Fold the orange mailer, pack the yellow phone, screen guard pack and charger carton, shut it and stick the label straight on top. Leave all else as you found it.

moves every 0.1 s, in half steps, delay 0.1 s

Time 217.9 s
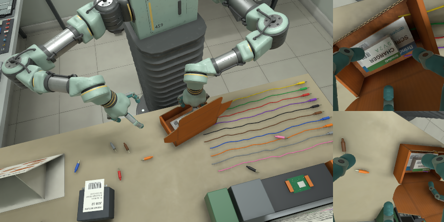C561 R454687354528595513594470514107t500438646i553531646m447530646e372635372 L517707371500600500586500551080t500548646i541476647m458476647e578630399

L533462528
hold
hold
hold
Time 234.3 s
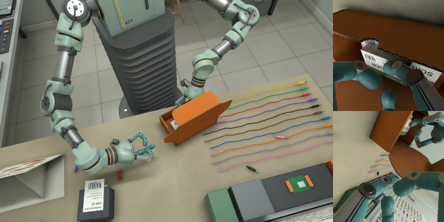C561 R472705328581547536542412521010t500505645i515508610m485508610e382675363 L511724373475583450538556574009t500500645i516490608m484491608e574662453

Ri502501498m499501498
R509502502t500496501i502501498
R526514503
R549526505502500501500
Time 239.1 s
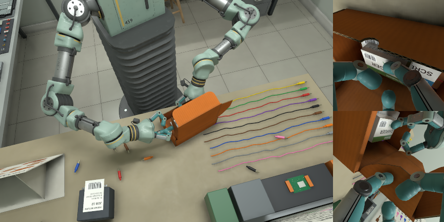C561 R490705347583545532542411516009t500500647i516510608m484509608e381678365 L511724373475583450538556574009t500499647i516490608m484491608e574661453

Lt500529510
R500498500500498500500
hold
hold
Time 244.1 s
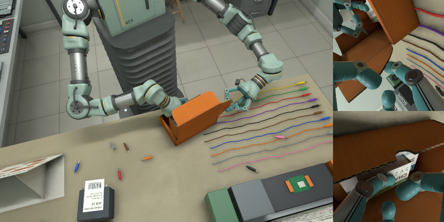C561 R507724370555583496583444495011t500503645i516510608m484509608e405680362 L552709372426544449536590525009t500501647i516490608m484491608e573678471

Rt500478509 L424472524500490500500
L421474501502480499500t500498499
Rt500477510 L427480485504468499500
Rt500477510 L437484476503458497500t500497499
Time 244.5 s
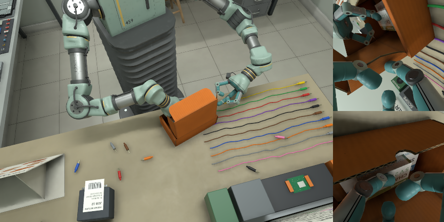C561 R507724370555583496583444495011t500503644i516510608m484509608e405680362 L542706376430545444535589528010t500502647i516490608m484491608e575680479

Rt500476510 L449490473501450498500
Rt500475510 L463492471501446498500t500497499
L468494469500446500500
Rt500474511 L475496470502446499500t500498499
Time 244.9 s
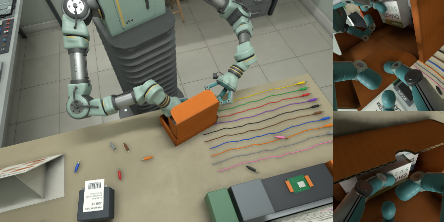C561 R507724370555583496583444495011t500503645i516510608m484509608e405680362 L536705373444547432530588537009t500500647i516490608m484491608e575680483

L477496469502446499500
Rt500474511 L480498466504444499500
Rt500474510 L487500462504444499500
R494520502t500473510 L492502459506442498500t500501500
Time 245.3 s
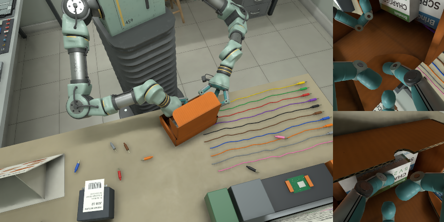C561 R507724370556583496583444495010t500502646i516510608m484509608e405680362 L533705368467549419518587546010t500498646i516490608m484491608e570687482

L499504459506446498500
Rt500472510 L504504462506454498500
L506504469504466499500t500502501
L504502478504478499500t500502501
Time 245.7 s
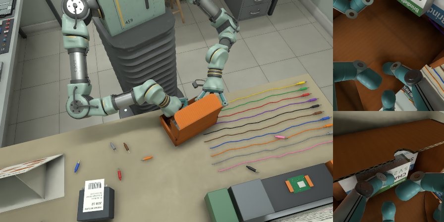C561 R507724370556583496583444495010t500502646i516510608m484509608e405680362 L533706363489552415506586551010t500498645i516490608m484491608e561695475

Rt500471510 L502502487
Lt500503502
L500500500500504500500
Rt500470510 L499498511498516501500t500503502
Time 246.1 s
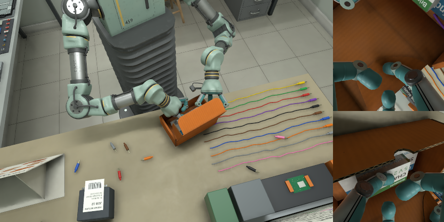C561 R507724370556583496583444495010t500502646i516510608m484509608e405680362 L533706361495553415503585553010t500498645i516490608m484491608e559696473

L498496521496530499500t500503502
L500496531496542499500t500503502
Rt500470510 L504494534494548500500
L508494537494552502500t500502501
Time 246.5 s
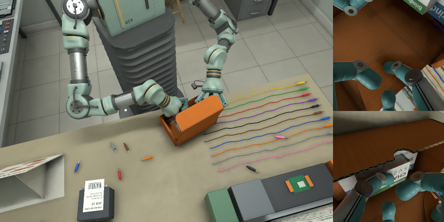C561 R507724370556583496583444495010t500501646i516510608m484509608e405680362 L532705363485551415508586550009t500500647i516490608m484491608e564693477

Rt500470510 L512492534492554502500
L516494533495554504500
L521494529495554504500e541440511
L524494526495552504500t500499499
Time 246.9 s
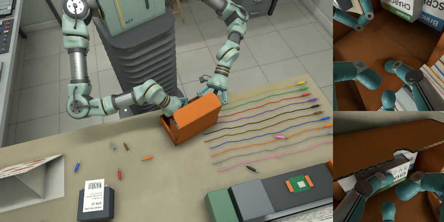C561 R507724370556583496583444495010t500501646i516510608m484509608e405680362 L533705369462549421521587544010t500502648i516490608m484491608e574682483

L529494523495554504500
L533494522493554504500t500498499
L537494519493552504500
L538494518493546506500
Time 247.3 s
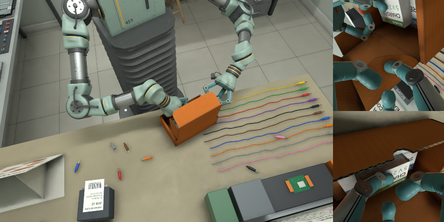C561 R507724370556583496583444495010t500501646i516510608m484509608e405680362 L536705373442547434530588536010t500501647i516490608m484491608e577677482

Rt500471509 L531494514495536504500
L522494510
hold
Rt500472510
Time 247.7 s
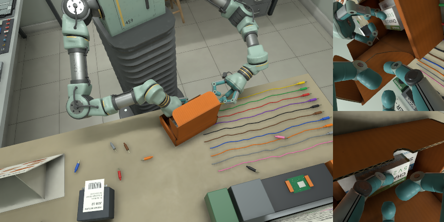C561 R507724370556583496583444495009t500500645i516510608m484509608e405680362 L542704376428544446535590526009t500500647i516490608m484491608e576676478

hold
Rt500473510
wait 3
Rt500473511 L498500499
hold
Rt500474510
Rt500473510
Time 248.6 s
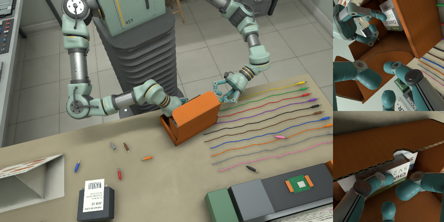C561 R507724370556583496583444495010t500501646i516510608m484509608e405680362 L542704376427544447535590525009t500500647i516490608m484491608e576676478

hold
L498498499
hold
R494518502 L500498500500502500500
R494498502 L515498508499506502500
R494474500 L530496512499512502500
R487440506500500500500t500473510 L543486498499522504500
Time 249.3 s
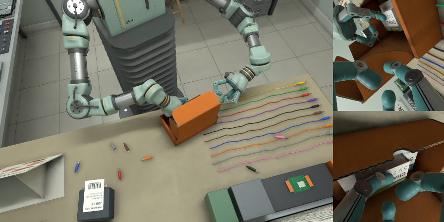C561 R507723370555583496583444495011t500497648i516510608m484509608e405679362 L543705377426543448535590525009t500500647i516490608m484491608e576676477

R475416515500502494500 L545470477502528506500
R467418536498508484500t500481505 L539454454504530507500
R462436557497516476500t500504499e462518511 L531444439506530507500e461448341
R464464579496522472500t500518494e470552533 L515442429505526505500e443444329
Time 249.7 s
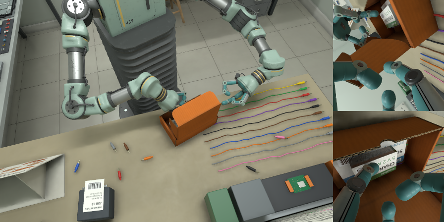C561 R505713373558581495581441493027t500473656i516510608m484509608e403676359 L550701373419541459535591521009t500500647i516490608m484491608e575673468

R473490597494532473500t500521493e492588558 L486448423505524503500e425446330
R490506603494540473500t500516494e514610579 L460462424504520501500e419450346
R508518593496546472500t500511495 L444476435e428464379
R521524573498548471500 L445488453502508499500e444480418
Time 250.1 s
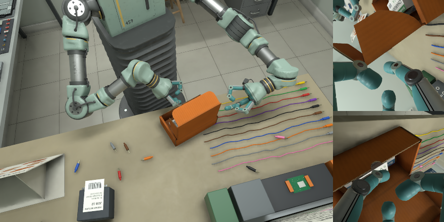C561 R501711386567572483570431484012t500495649i516510608m484509608e400686366 L549694362414540470536591519009t500500647i516490608m484491608e567665444

R528530554501550473500 L461494474502504499500e464490452
R530536541505550474500 Le478494473
R533542534507550473500
R533546530507546475500
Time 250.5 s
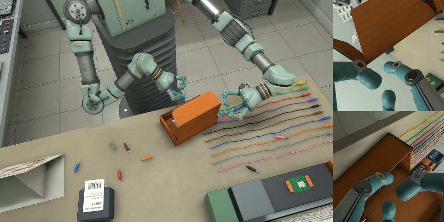C561 R506717394570562464551422465009t500500647i516510608m484509608e407706386 L543693357413540473536591519009t500500647i516490608m484491608e560664435

R534550526507540479500
R532548518504530484500
R534540501e522512525
R528530488
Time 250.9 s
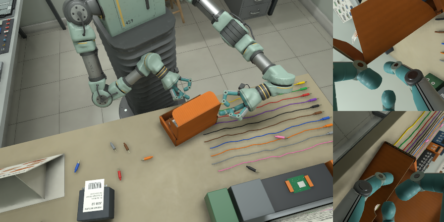C561 R511723396568557453537419455009t500500647i516510608m484509608e410712397 L543693357413541473536591519009t500500647i516490608m484491608e560664435

R518518484
R510508491
hold
hold
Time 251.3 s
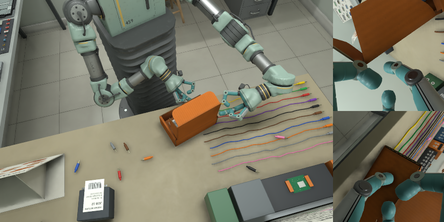C561 R514727395567556452535418454009t500500646i516510608m484509608e412712397 L543693357413541473536591519009t500500647i516490608m484491608e559663435

hold
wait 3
R498498499 L495494505
L493494506
R495498497
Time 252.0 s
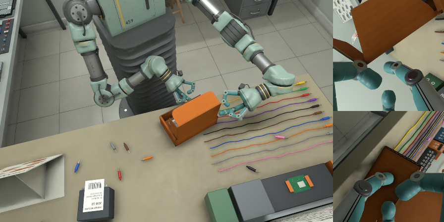C561 R514727395567556452535418454009t500500646i516510608m484509608e412712397 L543693357413541473536591519009t500500647i516490608m484491608e559664435

hold
hold
hold
R498498501
hold
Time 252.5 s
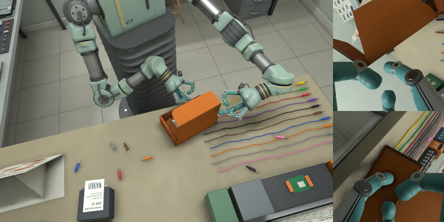C561 R514727394567556452535418454009t500500646i516510608m484509608e412712397 L543693358413541473536591519009t500500647i516490608m484491608e560664436

hold
Rt500500501 L492494515
L486492531500498500500
L476494546
L468496557
L463500560
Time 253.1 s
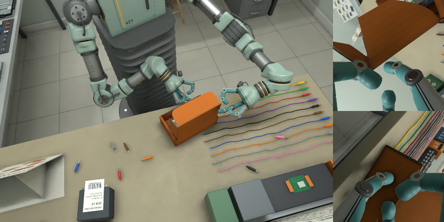C561 R514727394567556452535418454009t500500647i516510608m484509608e412712397 L542693360413541472537591519009t500500647i516490608m484491608e562668441

Rt500500499 L462502563
L463510558
L467518551
L475518536
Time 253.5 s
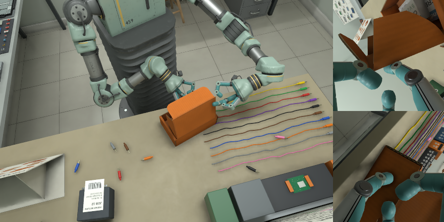C561 R514727394567556452535418454009t500500647i516510608m484509608e412712397 L537693369413541471536591519009t500500647i516490608m484491608e566676453

L483512521
hold
Lt500502501
hold
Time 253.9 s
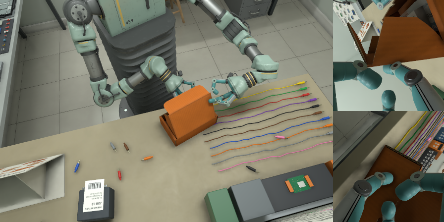C561 R514727394567556452535418454010t500499647i516510608m484509608e412712397 L534696373413541472536591519010t500499646i516490608m484491608e567680458

hold
Rt500501499 L490510509
Rt500502499 L486520516500498500500
L483534521t500503501
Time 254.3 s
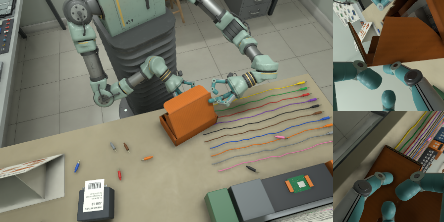C561 R514727394567556452535418454010t500499647i516510608m484509608e412712397 L534696374413540472536591519010t500499646i516490608m484491608e567680458

L487544518
L489548513t500504502
L492546509
L495534504
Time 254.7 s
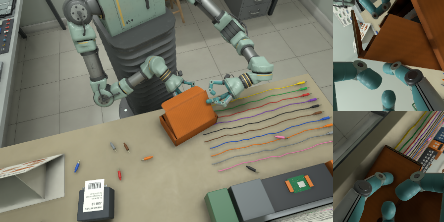C561 R514727394567556452535418454009t500500647i516510608m484509608e412712397 L533702376413540471536591519010t500499646i516490608m484491608e565684461

Lt500504502
hold
hold
hold
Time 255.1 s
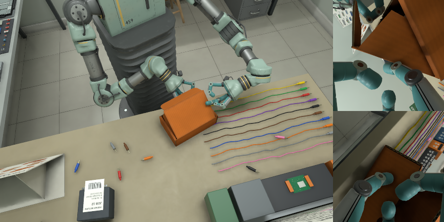C561 R514727394567556452535418454009t500500647i516510608m484509608e412712397 L532706377413540471536591519009t500499646i516490608m484491608e564686462

Rt500502500 Lt500505502
R496496501 Lt500505503
R480496510
R458496520502498499500 L496500501
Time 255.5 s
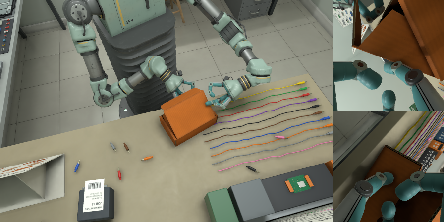C561 R514727395567556452535418454009t500500647i516510608m484509608e412712397 L532706377413540471536591519009t500500647i516490608m484491608e564686462

R429492527506490500500t500500499e432496486
R405486525511480501500t500499500e404478461
R398480512519472503500e392454429 Lt500503501
R402476501525468507500e393432410
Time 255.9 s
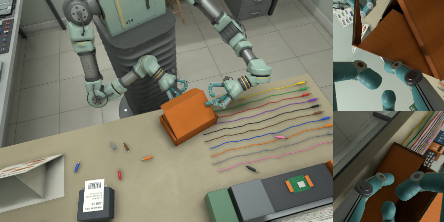C561 R504726398570558457538420454010t500501646i516510608m484509608e404712396 L532706377413540471536591519009t500501648i516490608m484491608e564686462

R416466489532470512500t500499500e415416397
R429454478535474519500 Lt500502501
R441436475536482525500
R451416474535488534500
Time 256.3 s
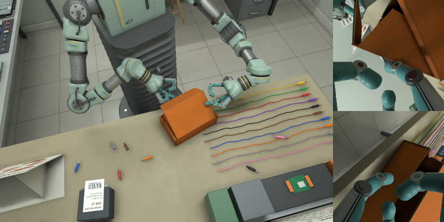C561 R492722397571567478550430449009t500500646i516510608m484509608e390702383 L532706377413540471536591520009t500501647i516490608m484491608e564686462

R462400477532494539500e552374383
R474390480529500544500e581354381 Lt500502501
R487386485523504545500
R500388485520508548500
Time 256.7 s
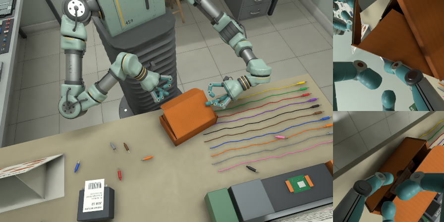C561 R486706393555583493564453439009t500500646i516510608m484509608e397679362 L532706377413541471536591520009t500500647i516490608m484491608e564686462

R517392479518512549500 Lt500502500
R534396472516518548500
R550400463513522546500
R561406460512524542500e608356484
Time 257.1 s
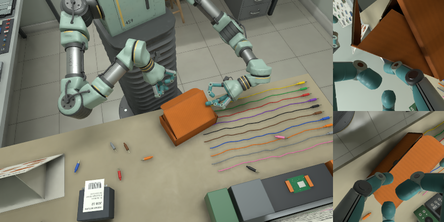C561 R488694390536593498568472432009t500500646i516510608m484509608e410660353 L532706377413540471536591520009t500500646i516490608m484491608e564686462

R564420461508524535500
R560434469506520527500 Lt500502502
R540456480503514518500
R522474490
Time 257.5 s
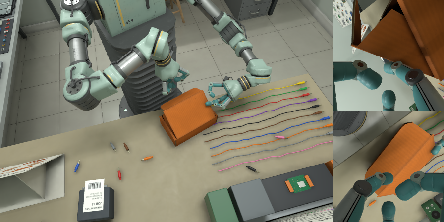C561 R498681384517598499563488423009t500500646i516510608m484509608e427637351 L532706377413540471536591519009t500500646i516490608m484491608e564686462

hold
hold
Lt500503501
hold
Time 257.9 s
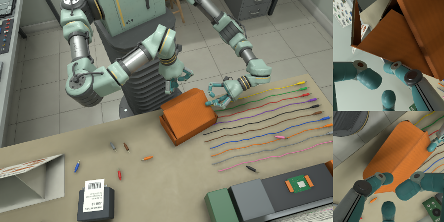C561 R499680383516599499562490422009t500500646i516510608m484509608e429635351 L532706377413540471536591519009t500500646i516490608m484491608e564686462

Ri500500501m500500501
Rt500488504i503501511m497502511
Rt500462509i518510531m482510531
Rt500440506i540523538m460523538
Rt500435498i549528527m451528527
Rt500456493i536521510m464521510
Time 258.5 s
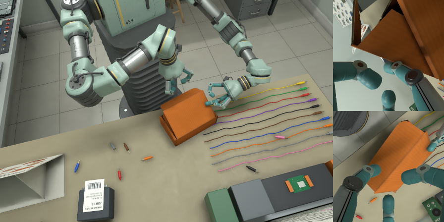C561 R499680383516599499562490422077t500455655i541524644m459523644e429635351 L532706377413540471536591519009t500500646i516490608m484491608e564686462

Rt500478494
Rt500489495i508504498m492505498
Lt500503502
R498498501t500502498i498499499m502499499
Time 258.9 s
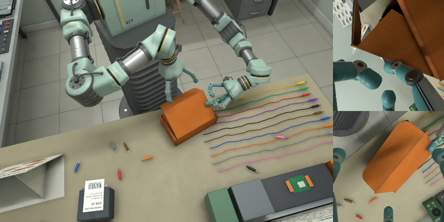C561 R499680383516599499562490422140t500422648i567539647m433539647e429635351 L532706377413540471536591519009t500500646i516490608m484491608e564686462

R504502501498502501500t500514500i490494500m510494500
R510506499499504502500t500515500m510494500
R516512498497506503500t500511500i490495500m510494500
R520514496495506504500t500505500i491495500m510494500 Lt500502501
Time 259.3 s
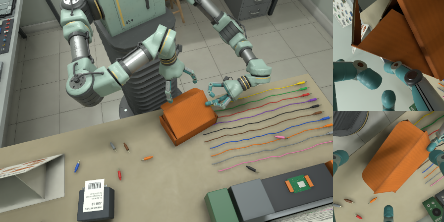C561 R499681383515599499561490421121t500433647i560535647m440535647e430635352 L532706377413540471536591519009t500500647i516490608m484491608e564686462

R522516496495508504500t500503500i491495500m510494500
R524518497493508504500t500504500i491494500m510494500
R528520496493510504500t500506500i491494500m510494500
R528524496493510504500t500507500i491494500m508495500
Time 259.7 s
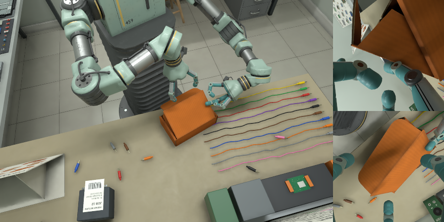C561 R503683382513599496558489420104t500437647i551530647m450529647e433635353 L532706377413540471536591519009t500500647i516490608m484491608e564686462

R530526496493510504500t500508500i496498500m504498500
R529528498493512504500t500508500i496498500m503498500
R529528498491510505500t500504500i499500500m501500500
R525528499490510503500t500499500i494497499m506497499e536520517
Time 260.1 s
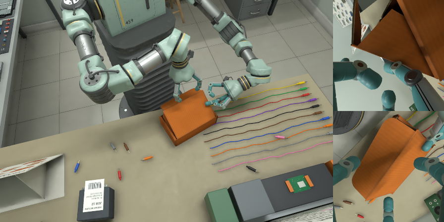C561 R508688381510599491554487417085t500447647i543525647m457525647e440636355 L532706377413540471536591519009t500500647i516490608m484491608e564686462

R522528498492508502500t500501500i499499500m501500500 Lt500502500
R518526499i498499500m502499500
R516524498498504501500t500507499i495497499m505497499
R515520500t500500499i500501500m499500500
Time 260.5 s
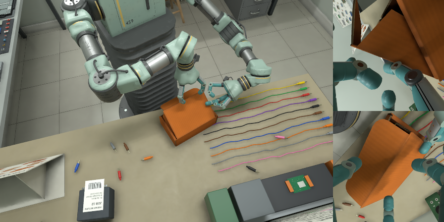C561 R511693381508599487551485415081t500449647i541523647m460523647e444639357 L532706377413540471536591519009t500500646i516490608m484491608e564686462

R511520501t500502500m498501500
R509518502i503502500 Lt500502502
R506514500i502501500
R504512501t500501500
